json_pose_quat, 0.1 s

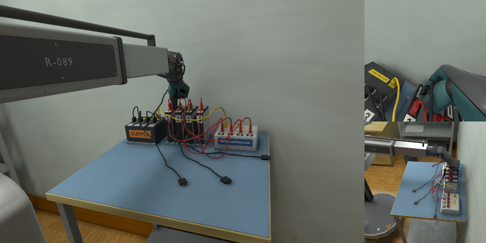R 860 36 161, 3 20 -98, 100 -1 3, 0, tips 14 35 121, 15 67 123, 7 32 70, -8 29 64, -17 31 56. Base. Camera 3 -329 386, 88 35 -31, 34 -94 -9
{"arm": {"position": [0.860, 0.036, 0.161], "rotation": [0.060, -0.706, -0.701, -0.081], "gripper": 0.000, "thumb": [0.014, 0.035, 0.121], "index": [0.015, 0.067, 0.123], "middle": [0.007, 0.032, 0.070], "ring": [-0.008, 0.029, 0.064], "little": [-0.017, 0.031, 0.056]}, "base": [0.000, 0.000, 0.000]}

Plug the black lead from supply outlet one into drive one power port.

{"arm": {"position": [0.860, 0.039, 0.156], "rotation": [0.031, -0.709, -0.703, -0.041], "thumb": [0.022, 0.077, 0.093], "index": [0.025, 0.019, 0.098], "ring": [-0.008, 0.030, 0.064], "little": [-0.016, 0.031, 0.057]}}
